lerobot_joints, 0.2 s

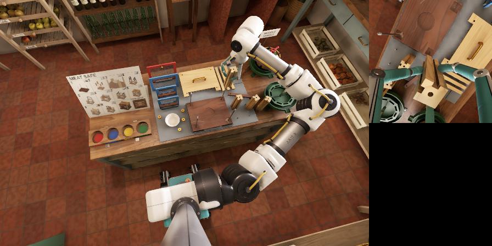R joints 116 62 -101 103 102 -97 40, 558 -385 302, 1 0 -100, 100 0 1, 32, tips 0 -20 198, 21 11 199, -21 11 199. Torso joints 370. Base. Camera 55 -22 1069, 35 -7 -93, -21 -98 0
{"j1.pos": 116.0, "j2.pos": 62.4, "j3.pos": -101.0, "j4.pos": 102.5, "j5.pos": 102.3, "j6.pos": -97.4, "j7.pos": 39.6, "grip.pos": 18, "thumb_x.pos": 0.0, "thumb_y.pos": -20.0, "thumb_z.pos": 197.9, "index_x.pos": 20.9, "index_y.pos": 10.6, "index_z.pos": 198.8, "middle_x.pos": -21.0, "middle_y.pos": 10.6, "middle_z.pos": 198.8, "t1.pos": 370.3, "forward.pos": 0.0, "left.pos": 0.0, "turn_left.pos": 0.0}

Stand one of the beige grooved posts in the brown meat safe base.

{"j1.pos": 115.3, "j2.pos": 62.7, "j3.pos": -101.2, "j4.pos": 103.1, "j5.pos": 101.7, "j6.pos": -96.5, "j7.pos": 39.8, "grip.pos": 10, "thumb_x.pos": 0.0, "thumb_y.pos": -12.3, "thumb_z.pos": 195.6, "index_x.pos": 6.0, "index_y.pos": 3.7, "index_z.pos": 193.9, "middle_x.pos": -5.2, "middle_y.pos": 4.0, "middle_z.pos": 193.9, "t1.pos": 370.3, "forward.pos": 0.0, "left.pos": -0.1, "turn_left.pos": 0.0}
